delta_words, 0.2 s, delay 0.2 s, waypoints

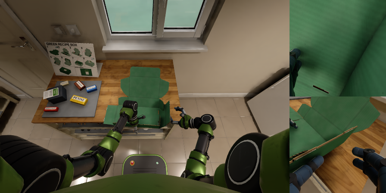R 201 818 340, -48 50 71, 69 -28 67, 52, tips 0 -35 146, 12 34 146, -12 35 147. L -78 948 312, -1 99 16, 21 16 -97, 126, tips 0 75 146, 12 -74 147, -12 -74 147. Base. Head 0 60. Camera 1772, 0 86 50, 100 0 0

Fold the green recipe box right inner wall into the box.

R right 6 down 4 away 44 tipnear 7 cw 3 tipleft 9 open 60t500461497i500528500m500529500 L left 1 down 9 near 3 tipnear 3 tipright 1 close 10t500500500i500508503m500517506 B500499500 E500500
